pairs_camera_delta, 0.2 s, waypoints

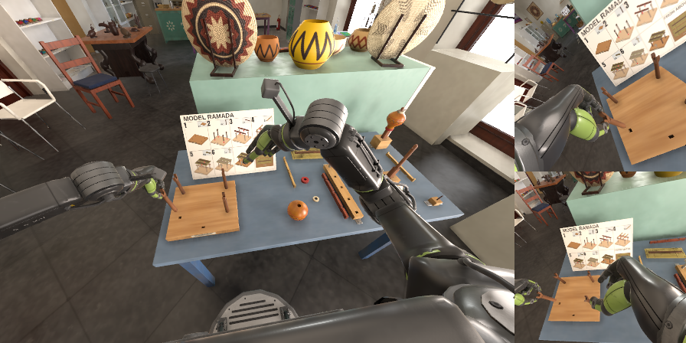R -23 -46 462, -68 53 50, 11 -60 79, 19, tips 15 23 124, 15 71 125, 6 43 74, -10 40 66, -22 39 60. L -317 65 562, 3 65 76, 19 75 -64, 9, tips 14 -30 124, 16 -63 126, 6 -44 66, -9 -41 59, -21 -38 54. Base. Head -8 48. Camera 1418, 0 -67 -74

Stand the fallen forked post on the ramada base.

R: position x=+0 y=+0 z=+0 rotation rx=-0.1 ry=+0.3 rz=-0.3 grip=+1 thumb thumb_x=+0 thumb_y=+0 thumb_z=+0 index index_x=-1 index_y=+1 index_z=+0 middle middle_x=+0 middle_y=+0 middle_z=+0 ring ring_x=+0 ring_y=-1 ring_z=+0 little little_x=+0 little_y=-1 little_z=-1 | L: position x=+5 y=+9 z=+5 rotation rx=+0.0 ry=+0.3 rz=-0.2 grip=-9 thumb thumb_x=+3 thumb_y=-18 thumb_z=-6 index index_x=+3 index_y=+19 index_z=-7 middle middle_x=+0 middle_y=+0 middle_z=+1 ring ring_x=+0 ring_y=+1 ring_z=+0 little little_x=+0 little_y=+0 little_z=+0 | base forward=+0 left=-1 turn_left=+0.0
